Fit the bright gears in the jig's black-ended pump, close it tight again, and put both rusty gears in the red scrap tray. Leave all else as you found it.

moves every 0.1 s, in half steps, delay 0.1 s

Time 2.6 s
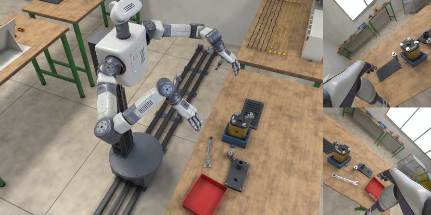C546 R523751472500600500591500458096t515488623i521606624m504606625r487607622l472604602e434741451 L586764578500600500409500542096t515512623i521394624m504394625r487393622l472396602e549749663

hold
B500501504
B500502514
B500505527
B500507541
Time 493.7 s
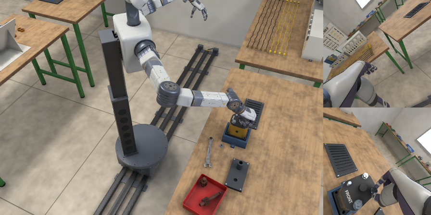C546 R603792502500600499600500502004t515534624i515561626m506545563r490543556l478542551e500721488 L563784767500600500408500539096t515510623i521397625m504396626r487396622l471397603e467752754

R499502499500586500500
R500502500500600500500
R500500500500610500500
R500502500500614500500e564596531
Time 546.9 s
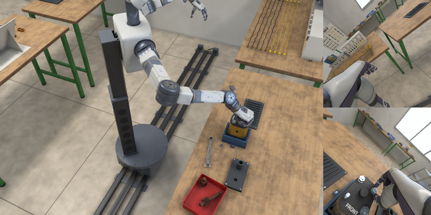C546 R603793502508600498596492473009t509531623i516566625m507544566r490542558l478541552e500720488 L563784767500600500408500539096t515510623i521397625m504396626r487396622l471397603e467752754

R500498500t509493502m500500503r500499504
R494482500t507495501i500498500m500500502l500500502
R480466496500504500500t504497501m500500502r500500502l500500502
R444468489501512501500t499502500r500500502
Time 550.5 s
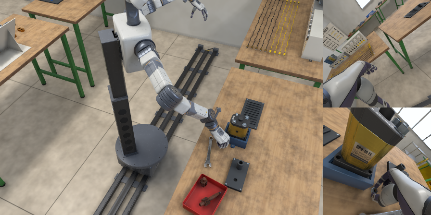C546 R576834497500600500579500439006t516532625i516563625m506543574r490540566l479539560e502728488 L563784767500600500408500539096t515510623i521397625m504396626r487396622l471397603e467752754

Rt500509497i501492497m500500498r500500498l500500498
Rt501514495i502488495m500500497r500500497l501500497
Rt501514495i502487496r500500497
Rt501514495m500500497r500500497l501501497
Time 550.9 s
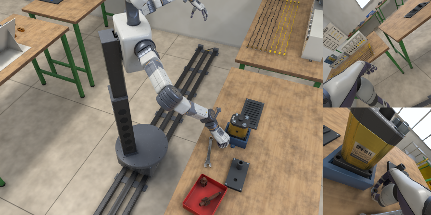C546 R576834497500600500579500439003t515534624i516561625m506544572r490540564l479539557e502728488 L563784767500600500408500539096t515510623i521397625m504396626r487396622l471397603e467752754

Rm500500497r500500497
Rm500500497r500500497l500500498
Ri502486495m500500497r500501497l500500498
hold
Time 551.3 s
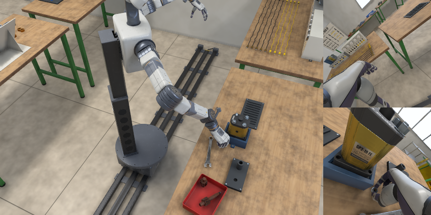C546 R576834497500600500579500439003t515535624i516561625m506544569r490540561l479540555e502728488 L563784767500600500408500539096t515510623i521397625m504396626r487396622l471397603e467752754

Rm500500497r500501497l500501498
R500488500
R500464500t502513496m500500497r500501498l500501498
R501432499500488500500
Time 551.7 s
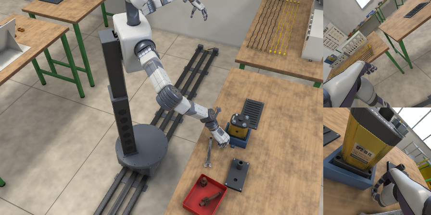C546 R576833497500600500580500439003t515534624i515561625m506544565r490541557l478541552e502727488 L563784767500600500408500539096t515510623i521397625m504396626r487396622l471397603e467752754

R501404499500470500500
R500386500500456500500m500501499r499502499
R499380501501450501500
R501390504501450501500
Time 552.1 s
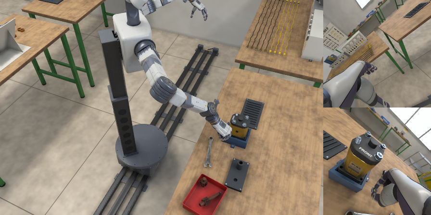C546 R576817497500600500589500453003t516534624i515561625m506544563r490542556l478541551e495714487 L563784767500600500408500539096t515510623i521397625m504396626r487396622l471397603e467752754

R508406509501454501500
R512420513500458500500
R516436518503464500500e537404555
R520454522501470499500e546426553
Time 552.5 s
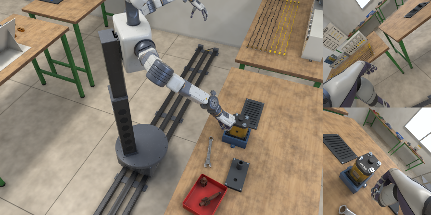C546 R577797498499600500599501484004t516534624i515561625m506545563r489543556l478541551e492694493 L563784767500600500408500539096t515510623i521397625m504396626r487396622l471397603e467752754

R524470524499476499500
R523478525500476500500
R522478526503476500500
R520478528503474500500
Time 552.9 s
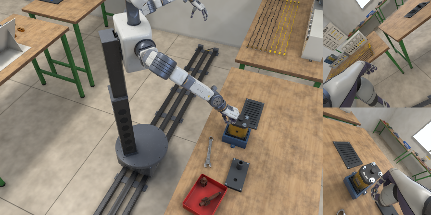C546 R582789504500600500600500504004t516534624i515561625m506545563r489543556l478541551e495688497 L563784768500600500408500539096t515510623i521397625m504396626r487396622l471397603e467752754

R536478545500468500500
R557478570500458500500
R562484573500458500500
R550490557500468500500
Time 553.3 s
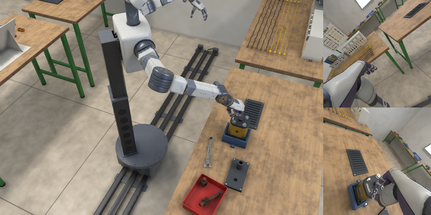C546 R588785512500600500597500524004t516534624i515561625m506545563r489543556l478541551e493701490 L563783767500600500408500539096t515510623i521397625m504396626r487396622l471397603e467752754

R531494534500480500500
R515496519500488500500
R505496509
hold
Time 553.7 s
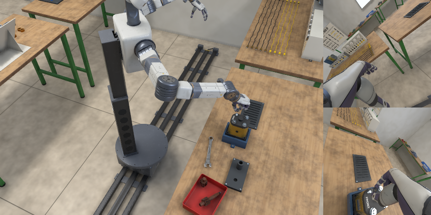C546 R596784520499600500592501540004t516534624i515561625m506545563r489543556l478541551e499713489 L563784767500600500408500539096t515510623i521397625m504396626r487396622l471397603e467752754

R501500501
hold
hold
hold
hold
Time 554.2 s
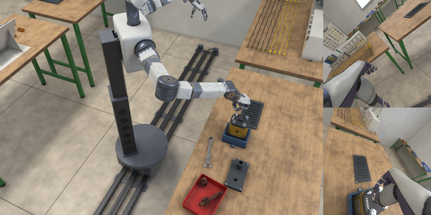C546 R596783521500600500591500541004t516534624i515561625m506545563r489543556l478541551e499713488 L563784767500600500408500539096t515510623i521397625m504396626r487396622l471397603e467752754

hold
hold
hold
R501500501
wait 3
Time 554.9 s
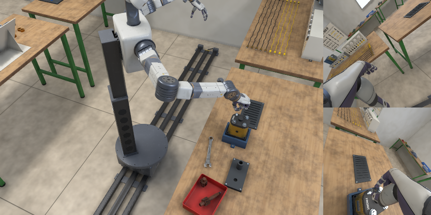C546 R596783521500600500591500541004t516534624i515561625m506545563r489543556l478541551e499713488 L563784767500600500408500539096t515510623i521397625m504396626r487396622l471397603e467752754

R500514500
R499526499
R497532500
R499528499
R500524500
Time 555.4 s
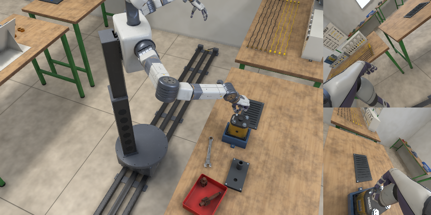C546 R596787521500600500591500541004t516534624i515561625m506545563r489543556l478541551e500715488 L563784767500600500408500539096t515510623i521397625m504396626r487396622l471397603e467752754

R500520500
R500512500
hold
hold
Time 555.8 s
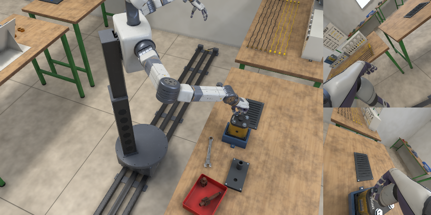C546 R596791521500600500591500541004t515534624i515561625m506545563r489543556l478541551e500716488 L563784767500600500408500539096t515510623i521397625m504396626r487396622l471397603e467752754

hold
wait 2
R500500503500502500500
R500500503500508500500
R500502503500528500500
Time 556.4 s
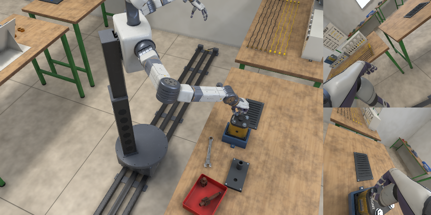C546 R596792521500600500592500540004t515534624i516561625m506545563r489543556l478541551e501716488 L563784767500600500408500539096t515510623i521397625m504396626r487396622l471397603e467752754

R499502501500548500500
R499502501500562500500e501496501
R499502501500568500500e497530494
R500502503500572500500
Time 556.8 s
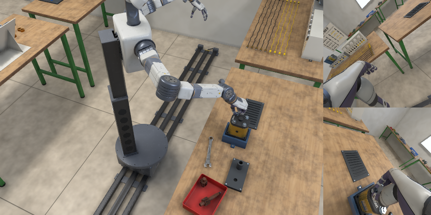C546 R596792521499600500599501514004t514534624i516561625m506545563r489543556l478541551e501713489 L563784767500600500408500539096t515510623i521397625m504396626r487396622l471397603e467752754

R501502501499584499500
R500502500499598499500
R501500501500610500500
R501500501499612501500
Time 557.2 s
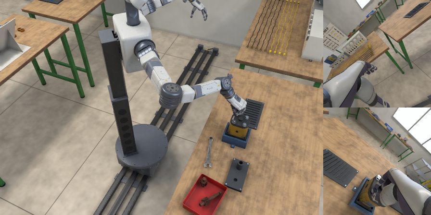C546 R596792521501600501587500451004t514534624i516561625m506545563r489543556l478541551e503725488 L563784767500600500408500539096t515510623i521397625m504396626r487396622l471397603e467752754

R500502500499612501500
R500502500499612501500e584608567
R500500503499598501500
R501500504500572503500e556520543
